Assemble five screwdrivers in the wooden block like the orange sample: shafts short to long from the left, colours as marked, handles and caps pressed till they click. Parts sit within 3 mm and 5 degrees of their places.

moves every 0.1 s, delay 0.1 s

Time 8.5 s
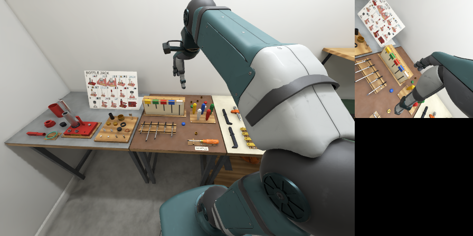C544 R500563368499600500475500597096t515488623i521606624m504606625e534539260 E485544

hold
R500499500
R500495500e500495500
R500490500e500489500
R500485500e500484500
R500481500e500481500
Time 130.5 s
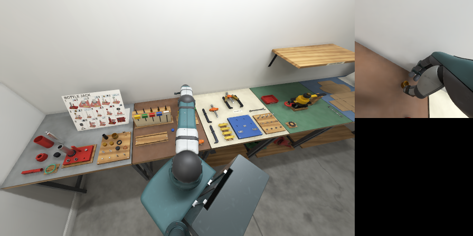C552 R512713477500600504505496600024t515527625i522566625m504567626e510623366 E454552

R500512500501500500500
hold
hold
Rt500507500i500495500m500494500
hold
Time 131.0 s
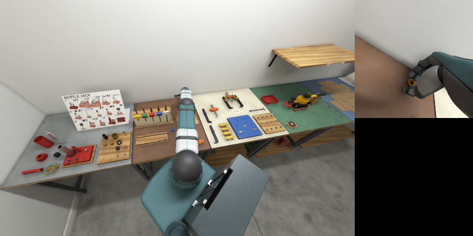C552 R512717478500600505505495600024t515527625i522566625m504567626e510629366 E454552

Ri500495500m500494500
Rt500506500i500495500m500494500
Rt500506500i500495500m500494500
Rt500503499i499499499m501499499
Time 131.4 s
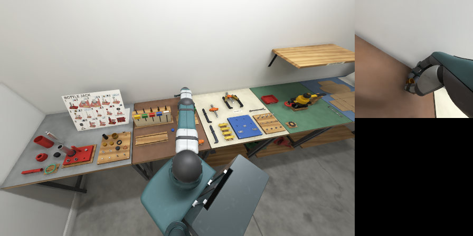C552 R512717478500600505505495600013t515533625i522561626m504560626e510629366 E454552

Rt500507497i499497498m501499498
Rt500508497m501498498
Ri500496499
Rm500497499
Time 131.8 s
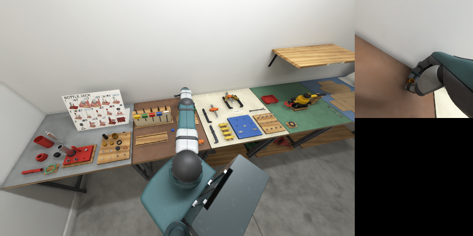C552 R512717478500600505505495600011t515534625i521560625m504560625e510629366 E454552

hold
hold
R499487498t500506498i500497499
R495474495500499500500t500505498
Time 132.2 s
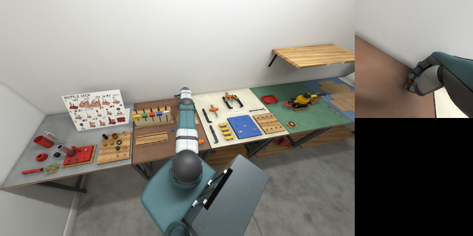C552 R512717478500600505505495600011t515534625i521560625m504560625e510629366 E454552

R484468487500498500500
R474469476499496500500t500505499i499498499
R468471470499495500500m500498499
R465473468499495500500t501506498i499497499
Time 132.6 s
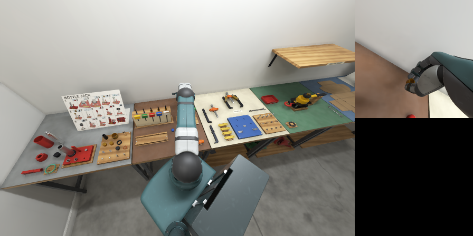C552 R505705472500600505502495600011t515534624i522560625m504560625e507607365 E454552

R465476468499494500500t501507498m500497499
R464477468499494500500i500496499
R463478468499494500500
R463478468499494500500
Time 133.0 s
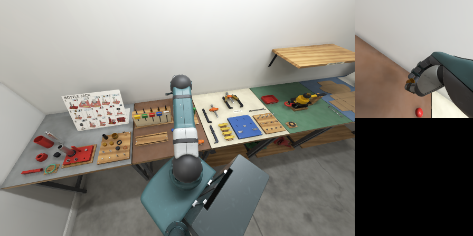C552 R489693456500600505492495600011t516534624i521560625m504560625e499583357 E454552

R463478468499493500500
R463478468499493500500
R462477468499493500500
R462477468499493500500
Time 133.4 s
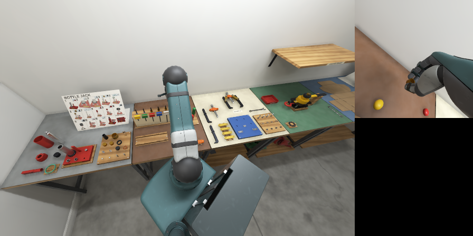C552 R475685444499600505483495598011t516534624i521560625m504560625e494572351 E454552

R463478468499493500500
R463478467499492500500
R462478467499492500500
R462478468499492500500
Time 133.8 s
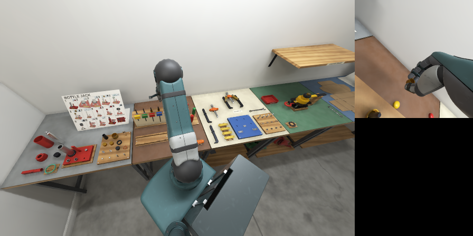C552 R459675429499600504472495596011t516534624i521560625m504560625e489562340 E454552

R463479468499492500500
R463479467499491500500
R463481467499491500500
R465485469499492500500
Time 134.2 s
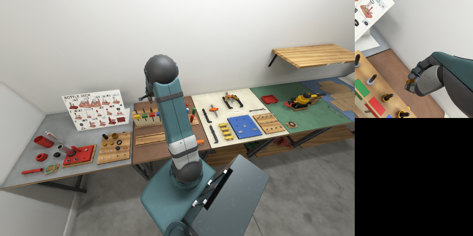C552 R444665415499600504460496592011t516534624i521560625m504560625e485554329 E454552

R472494476499493500500
R480501484500495500500
R489503491t500505499i500497500
R495501496i500498500m500498499
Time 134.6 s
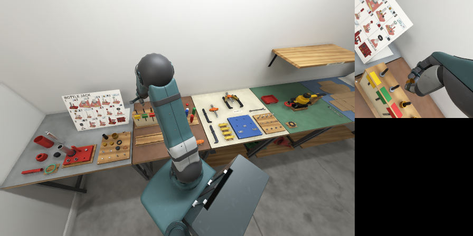C552 R432662405499600503451497587011t516534624i521560625m504560625e482551324 E454552

hold
hold
R500511500
R500521500
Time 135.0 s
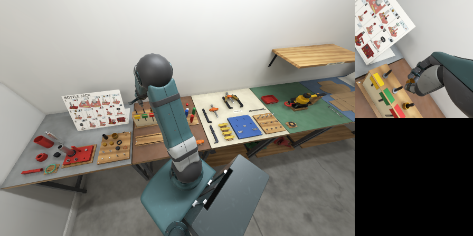C552 R431662404498600503450497587011t516534624i521560626m504560625e481551323 E454552

R500521501
R500518500500500500500
R501519500
R500522500
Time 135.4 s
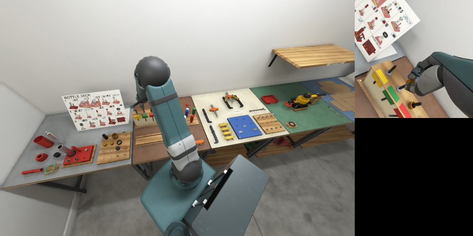C552 R431671404498600503450497587011t516534624i521560626m504560625e479554328 E454552

R500524500
R500521500t500503499
R500512500t500501500i500499500m500499500
Rt500499500i500501500m500501500
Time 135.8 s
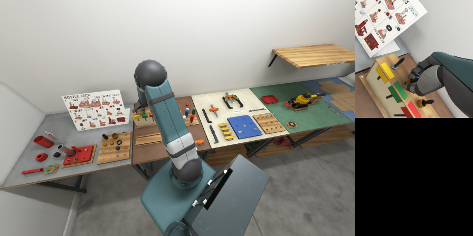C552 R431681404498600503450497587011t516534624i521560626m504560625e476559332 E454552

Rt500497500i500504500m500504500
Rt500496500i500505500m500505500
hold
hold
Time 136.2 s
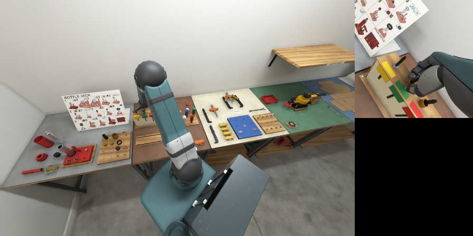C552 R431681404498600503450497587017t515531625i521563626m504563625e476560333 E454552

hold
hold
Ri500499500
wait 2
R500488500
R500476501
R502469507498501499500
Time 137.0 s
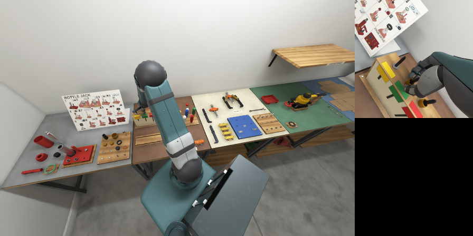C552 R431680404498600503450497587021t515529625i521565626m504565626e477559332 E454552

R504469517496502497500
R506481531492504496500
R507497541488505494500
R507512542488505494500
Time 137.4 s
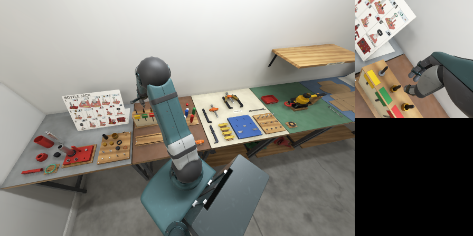C552 R432668411502600496453504588021t515529625i521564626m504565626e479556331 E454552

R506521534489504494500
R505523520492502496500
R503521509496501498500
R501512503499500499500
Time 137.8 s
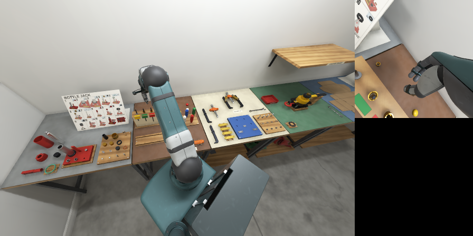C552 R435676425510597478460524588021t515529625i521564626m504565626e476572345 E454552

hold
R501500499500500500500
hold
R498500500t500498500i500502500m500502500
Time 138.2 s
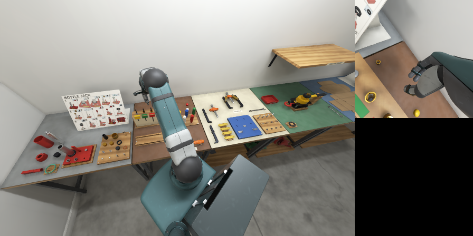C552 R435678425510597478460525588021t515529625i521564626m504565626e476573346 E454552

R487500499500498500500
R474502496501495500500
R464512495501494500500
R459524494501494501500
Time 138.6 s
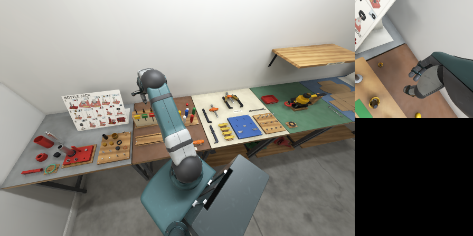C552 R430679425511597478456524587024t515527625i522566626m504567626e473575345 E454552

R460533494502494501500
R464538495502494501500
R472541495502496501500
R481543496501497501500
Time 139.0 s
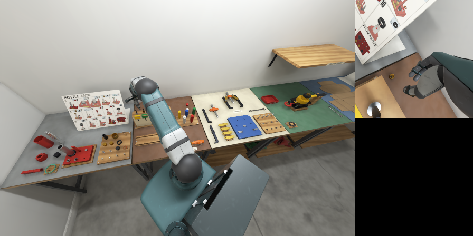C552 R413692423512597481448523583025t515527625i522566626m504567626e464587348 E454552

R489536498
R496526499501500501500
R499514500501500501500
hold
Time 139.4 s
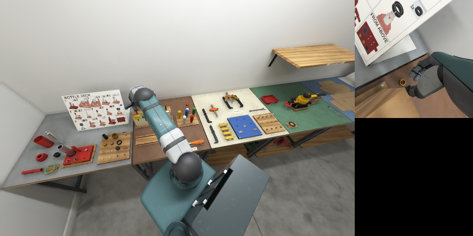C552 R408708422512598482446521581025t515527625i522566626m504567626e460599350 E454552

hold
hold
R498509498
R496518497500499500500
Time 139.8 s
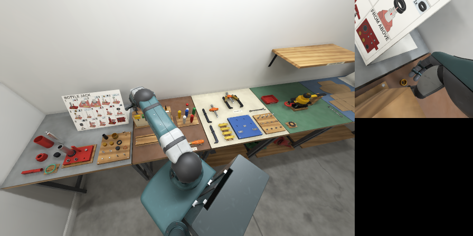C552 R407709422511598483446521581025t515527625i522566626m504567626e460600350 E454552

R497520498
R499516499
R500509499
hold
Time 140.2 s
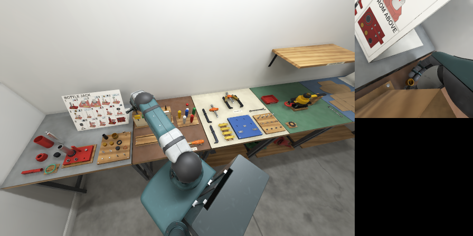C552 R406717421512598483445521581024t515527625i521566626m504567626e458605351 E454552

hold
Rt500507500i500494500m501494500
hold
Ri500494500m500494500
Rt500506500i500494500m500494500
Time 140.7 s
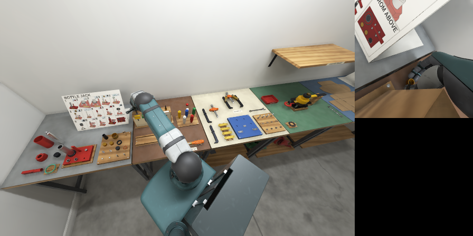C552 R406717421511598483445521581016t515531625i521562626m504563626e458606351 E454552

Rt500502499i500498499m500499499
Rt500506498i499497499m500499499
Rt501509497i499496498m500499498
Rm500498499
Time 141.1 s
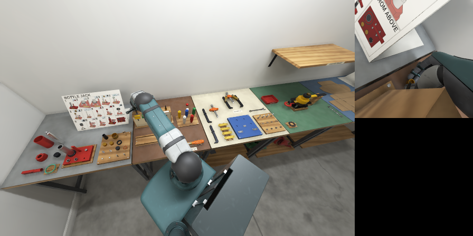C552 R406717421512598483445521581012t515532625i521559626m504561625e458606351 E454552

Rm500497499
Rt500506499
Rt500505499i500497499m500498500
R500498500
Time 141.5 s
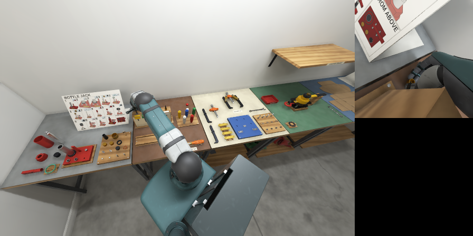C552 R406717421512598483445521581011t515534624i521559625m504560625e458606351 E454552

R500487500
R500474500
R501461500501500500500
R501452499501500501500
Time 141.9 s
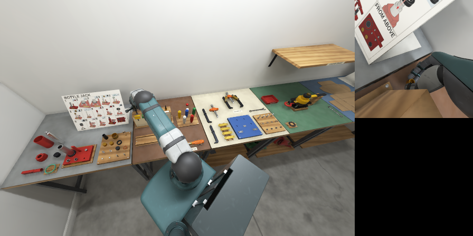C552 R406709421511598483445521581011t515533625i521559625m504561626e460597349 E454552

R501448498501500501500
R502449496501500501500
R504450492502500501500
R506450488502500501500t500506498i500496499
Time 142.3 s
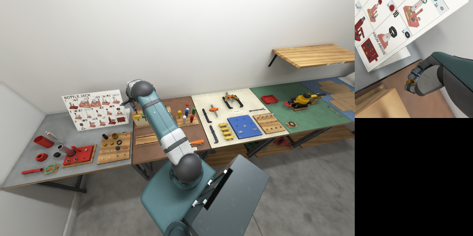C552 R407690420510598485445518581011t515534625i521559625m504561626e462585345 E454552

R509452483501499501500m500497499
R511457478501499501500t500507498m500497498
R514463472501499501500
R516471469501499501500i499495498
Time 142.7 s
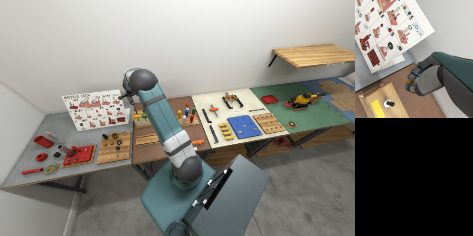C552 R411669413508599489444514582011t515534624i522559626m504561626e468567335 E454552

R513486474
R509499482
R504503491
hold
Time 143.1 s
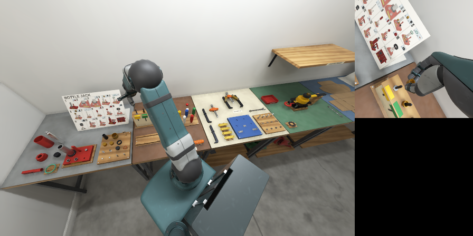C552 R416662402507599490443512581011t515534624i521559625m504560625e474556327 E454552

hold
hold
R500511500
R500521500
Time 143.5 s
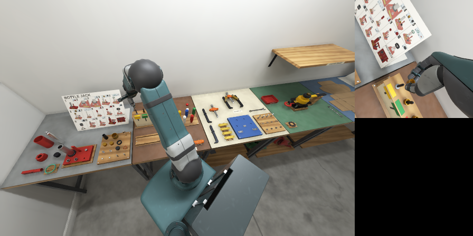C552 R416662401507599490443513581011t515534624i521559625m504560625e474556326 E454552

R499521501
R499518501
R500519500
R500522499
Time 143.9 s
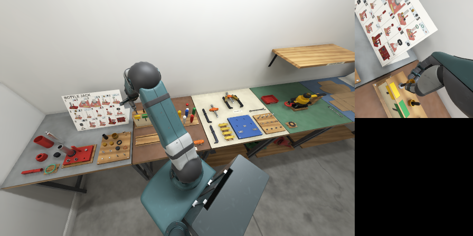C552 R416670401507599489443513581011t515534624i521559625m504560625e472559329 E454552

R500523500
R500521500t500505498i500497499
R501512500t500502500i500499500m500499500
Rt500499500i500501500m500501500
